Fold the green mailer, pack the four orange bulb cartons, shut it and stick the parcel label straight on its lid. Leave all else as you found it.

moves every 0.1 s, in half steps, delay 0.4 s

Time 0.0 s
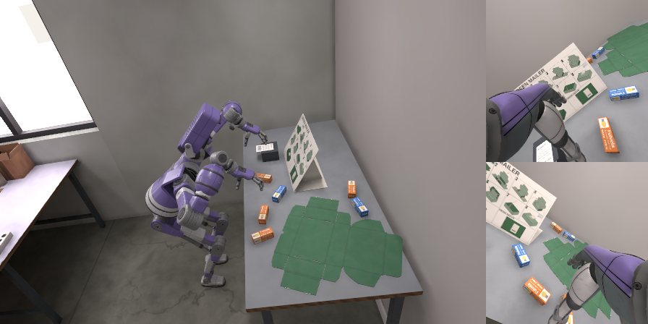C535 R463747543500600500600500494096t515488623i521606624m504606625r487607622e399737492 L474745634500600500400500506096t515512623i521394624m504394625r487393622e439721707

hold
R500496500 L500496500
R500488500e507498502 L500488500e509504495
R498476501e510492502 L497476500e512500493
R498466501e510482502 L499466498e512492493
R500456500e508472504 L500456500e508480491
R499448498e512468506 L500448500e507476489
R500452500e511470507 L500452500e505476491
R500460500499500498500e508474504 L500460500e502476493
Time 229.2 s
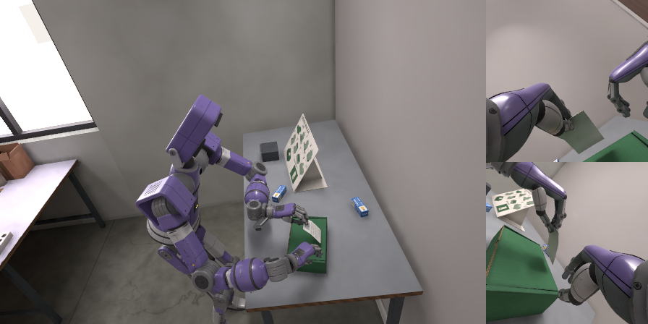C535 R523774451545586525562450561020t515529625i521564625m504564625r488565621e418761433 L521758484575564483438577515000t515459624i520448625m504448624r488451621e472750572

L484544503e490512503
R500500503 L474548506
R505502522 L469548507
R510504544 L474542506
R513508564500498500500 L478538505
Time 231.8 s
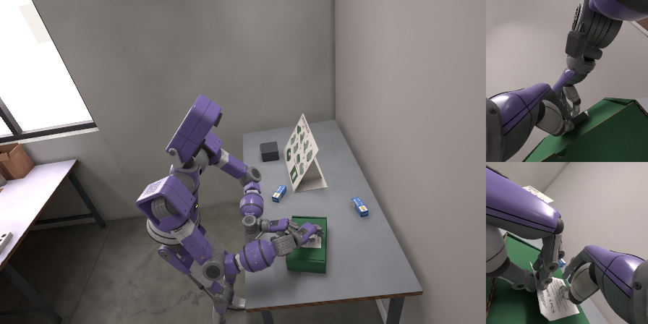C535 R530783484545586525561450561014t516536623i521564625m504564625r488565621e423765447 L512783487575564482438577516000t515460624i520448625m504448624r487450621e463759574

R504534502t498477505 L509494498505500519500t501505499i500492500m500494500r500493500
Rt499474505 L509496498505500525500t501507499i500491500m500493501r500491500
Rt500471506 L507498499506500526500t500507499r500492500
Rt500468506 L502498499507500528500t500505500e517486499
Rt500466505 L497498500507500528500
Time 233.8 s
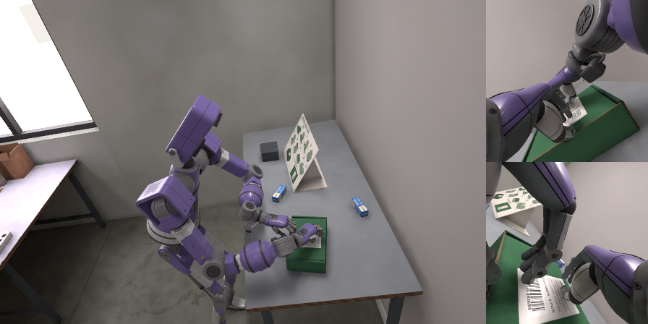C535 R531783484547585525560448561013t515536621i521564625m504564625r488565621e424765448 L503781489545589488414546521016t515469624i521437625m504438625r487438621e466756575

hold
hold
Rt508459503 L503502497
hold
Rt509459502
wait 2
L507490531498506491500
L511480564495512484500
L512472588492518478500e493460622
Rt508459503 L518472589491520476500e487448624
L542480577494516479500e489444604
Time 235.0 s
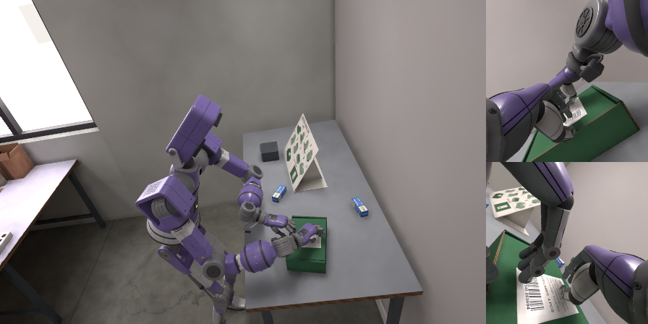C535 R531783484547584525560448561014t516536621i521564625m504564625r488565621e424765448 L503781489545588488414547522016t515469624i521437625m504438625r487438621e466756578

L565494558496510488500e493450570
R492532499 L583506538498504494500e503464536
R492528499 L579518524e509480514
R492524499t509460502 L556532511e504498499
R492520499 L529538504e498508494
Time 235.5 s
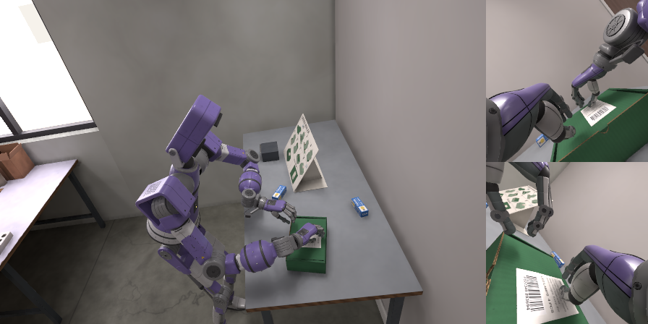C535 R531783484547584525560448561014t516535622i521564625m504564625r488565621e424765448 L510775509558578476428563530016t515469624i521437625m504438625r487438621e464744605

R492518499 L508536501e494512492
R492518499 L502530499e495510494
R492520499t506466501 L502522499
R487522500 L502524499
R483526504t505471500 Lt500506502
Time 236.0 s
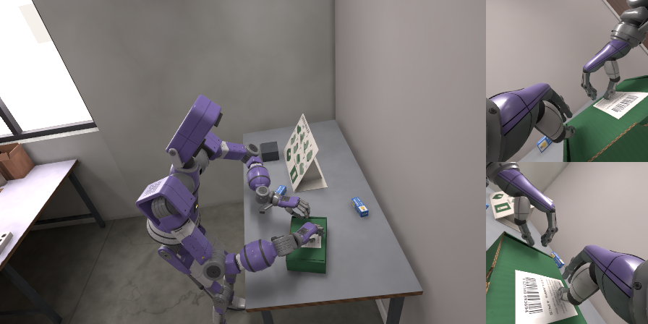C535 R531782484547585525560449561020t518530623i521564625m504564625r488565621e424765447 L524781513559577475429564530016t515469624i521437625m504438625r487438621e464743605

R477528506t504474500 Lt500509503
R466530509501506504500t504476500 Lt500513504
R455530511501512504500t504477500 Lt500515504
R448530512501514504500t506479501 Lt500516504
R449528513501514504500t508480501 Lt500518504
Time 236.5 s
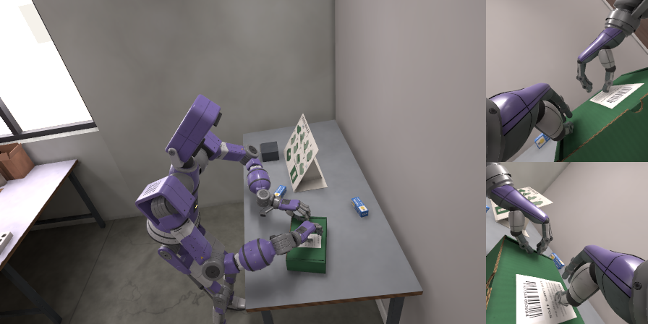C535 R529780485547585525561449561026t517523625i521564625m504564625r488565621e422766447 L524784513559576474430565530007t515460621i521437625m504438625r487438621e464744605

R456526515501514504500t509481501e445522519 Lt499520505
R462526523501514504500t510481501e455516514 L502514499t500521505
R480524532501510504500t510482501e476510509 Lt500522504
R499522540501506504500t510483502e499504511 Lt500523504
R524522529t512485502e522498508 Lt500524504
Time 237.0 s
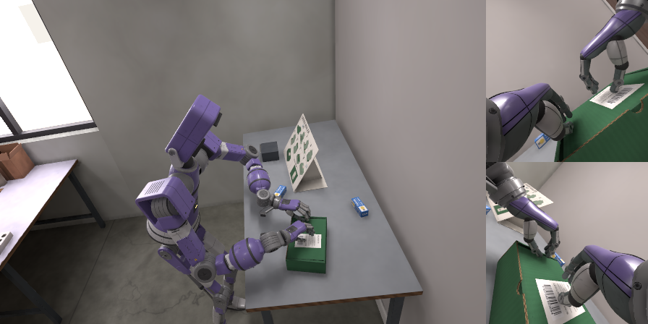C535 R519781487549585520567449554025t512525625i521564625m504564625r488565621e410771451 L524784513559576474430565530008t515461622i521437625m504438625r487438621e464744605

R543524514t513489502e537488495 Lt500526504
R560528500t513495501e550480480 Lt501527504
R572536490501500502500t510503501e555476481 Lt501528503
R582540487t506510500 Lt501528503
R585544487t498515501 Lt501529503
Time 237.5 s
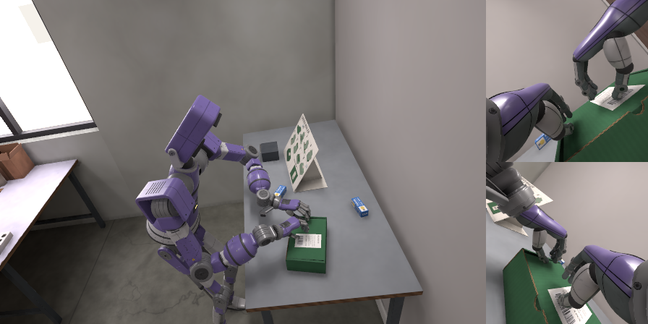C535 R518780493550585516570450550034t513515625i521564625m504564625r488565621e412771452 L524783513560576475430565530010t515462623i521437625m504438625r487438621e464744604

R579544492t495521501e547476495 Lt501529503
R564536487t491522499e536478491 Lt501530503
R533528465t492513499e511486478 Lt501531502
R507518445t491506500e487492465 Lt500532502
R490510434t491499501
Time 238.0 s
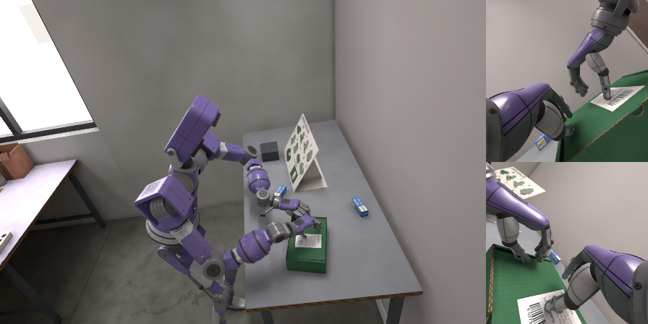C535 R534780490546588516573453550033t529517625i521564625m504564625r488565621e428763448 L524783513560576474430565529012t515464624i521437625m504438625r487438621e464744605

R482508437t492494502 Lt499531502
R471508462t492492502
R456508490t493490502
R442510508t495489502
R436510513t498487502
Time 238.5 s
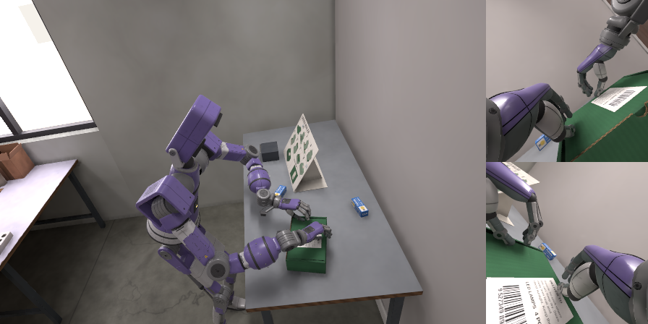C535 R538783480548586517571450550010t519539623i521564625m504564625r488565621e427760440 L524783513560576474430565529014t516467623i521437625m504438625r487438621e464744605

R433510516t501487502
R432512514t502487502
R436512513t503487502 Lt499530502
R445514511t505487502
R467512507t506487502
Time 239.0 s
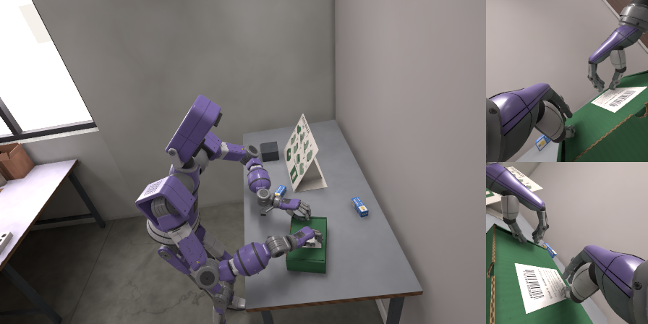C535 R525783479550585517570449550014t510535623i521564625m504564625r488565621e414765437 L524783513560576474430565529015t516468623i521437625m504438625r487438621e464744605

Rt507486502
Rt507486502
Rt507486503 Lt499529502
R498510501t507482502i500504500m500505500r500504500 L498522501t499534501i500495500m500494500r500495500
R498488501t508475502i500510500m500510500r500510500 L498498501t499542499i500490500m500489500r500489500
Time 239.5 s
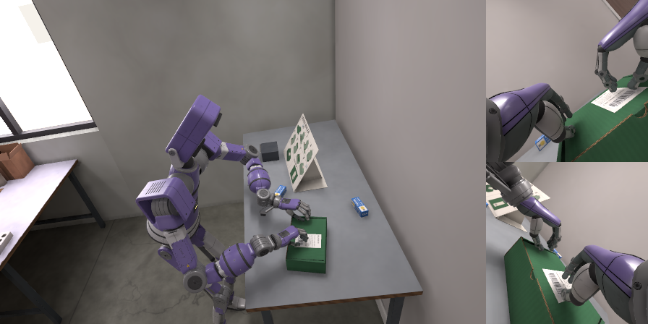C535 R513783482550585517570449550018t511532623i521564625m504564625r488565621e404767437 L524783513560576474430565529015t516468623i521437625m504438625r487438621e464744605

R495460497t508467500i500515500m500515500r500515500 L499470506t499550497i500485500m500485501r500489501
R477438478t506464497i500517500m500516500r500516500 L505444532t500552493i500483500m500483500r500487501
R455426457t499482498i500517500m500517500r500515500 L512432562t502543490i500483500m500482500r500485501e494438559
R435432442t495500500i500512500m500513500r500513500e449474444 L517428584t502521493i500486500m500486500r500485500e484422575
R431442437t495508502 L518434589t500488503r500488499e474422573
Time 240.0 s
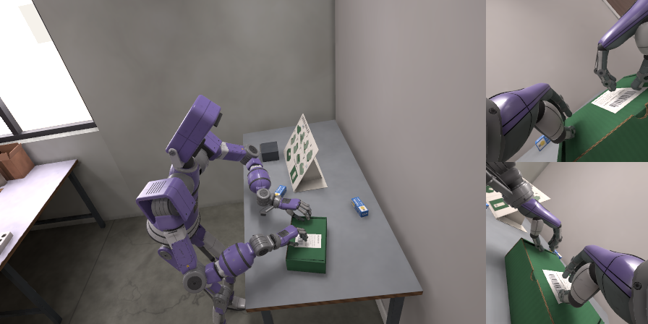C535 R512781482549586517571450550038t518518625i521571625m504571625r488572621e405767436 L525780513560576474430565530033t516478625i521430625m504430625r487430621e464742606

R432452439t497508501 L519442587t498475507r500493499e466428566
R440456446 L519448577t497477505
R453468458t499502500 L514462558t498487502
R469478471 L509474539
R485488484 L505488522t500498500
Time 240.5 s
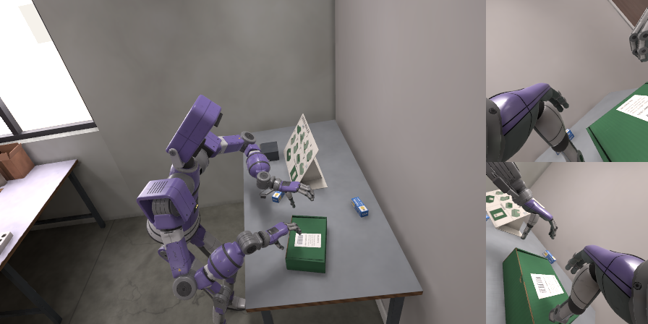C535 R499764470549586517571450550077t516499624i521591625m504592626r488592622e393760423 L528764531559577475429564530093t517517621i521409625m504409625r487410622e460725623

R494496492 L503496510
L503500503
hold
hold
hold
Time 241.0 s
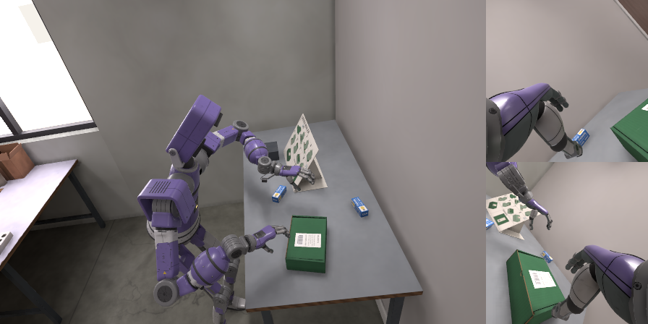C535 R490757462549586517571450550075t515502624i521591625m504592626r488593622e385753416 L531756542559577475429564530075t515498624i521408625m504409625r487408621e455717629

hold
hold
L497502500
hold
L498502501
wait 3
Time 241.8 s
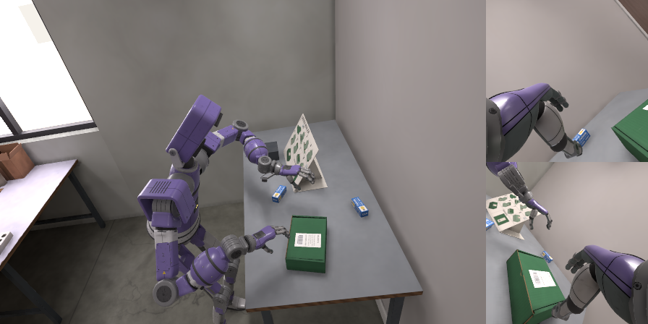C535 R490757461549586517571450550075t515502624i521591625m504592626r488593622e385753416 L531756542559577475429564530075t515498624i521408625m504409625r487408621e455717629

hold
hold
hold
hold
hold
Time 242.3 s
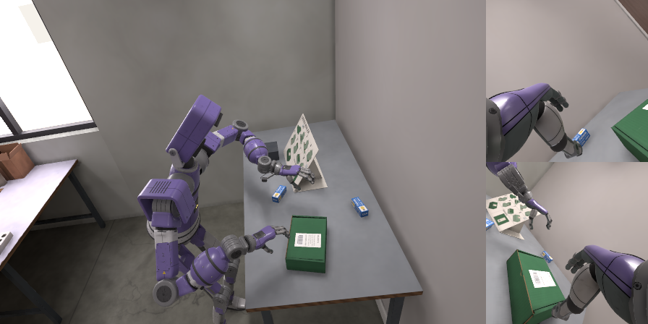C535 R490757461549586517571450550075t515502624i521591625m504592626r488593622e385753416 L531756542559577475429564530075t515498624i521408625m504409625r487408621e455717629

hold
hold
hold
hold
hold
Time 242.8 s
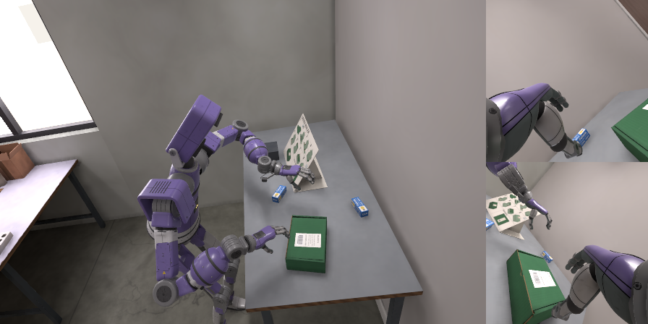C535 R490757461549586517571450550075t515502624i521591625m504592626r488593622e385753416 L531756542559577475429564530075t515498624i521408625m504409625r487408621e455717629

done
